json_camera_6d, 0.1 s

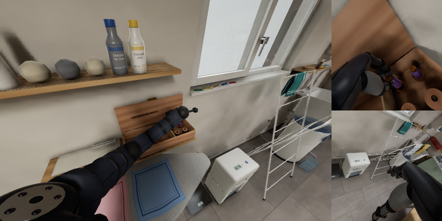R 584 146 33, 0 83 56, 44 -51 74, 96, tips 15 -12 123, 21 106 124, 4 106 125, -13 107 122, -28 104 102. L 51 76 795, -7 71 70, 35 68 -65, 8, tips 15 -35 125, 24 -57 125, 6 -58 126, -10 -43 56, -22 -42 51. Base. Head 26 34. Camera 1580, 0 -83 -56
{"right": {"position": [0.584, 0.146, 0.033], "rotation": [-0.900, -0.246, 0.360, 0.436, -0.507, 0.744], "gripper": 0.096, "thumb": [0.015, -0.012, 0.123], "index": [0.021, 0.106, 0.124], "middle": [0.004, 0.106, 0.125], "ring": [-0.013, 0.107, 0.122], "little": [-0.028, 0.104, 0.102]}, "left": {"position": [0.051, 0.076, 0.795], "rotation": [0.935, -0.199, 0.293, 0.347, 0.676, -0.650], "gripper": 0.008, "thumb": [0.015, -0.035, 0.125], "index": [0.024, -0.057, 0.125], "middle": [0.006, -0.058, 0.126], "ring": [-0.010, -0.043, 0.056], "little": [-0.022, -0.042, 0.051]}, "base": [0.000, 0.000, 0.000], "head": [0.451, 0.599]}

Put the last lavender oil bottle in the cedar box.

{"right": {"position": [0.584, 0.146, 0.033], "rotation": [-0.900, -0.246, 0.360, 0.436, -0.507, 0.744], "gripper": 0.096, "thumb": [0.015, -0.012, 0.123], "index": [0.021, 0.106, 0.124], "middle": [0.004, 0.106, 0.125], "ring": [-0.013, 0.107, 0.122], "little": [-0.028, 0.104, 0.102]}, "left": {"position": [0.051, 0.081, 0.796], "rotation": [0.935, -0.199, 0.292, 0.347, 0.676, -0.650], "gripper": 0.000, "thumb": [0.015, -0.048, 0.121], "index": [0.023, -0.052, 0.123], "middle": [0.006, -0.051, 0.123], "ring": [-0.010, -0.042, 0.056], "little": [-0.021, -0.041, 0.051]}, "base": [0.000, 0.000, 0.000], "head": [0.449, 0.600]}
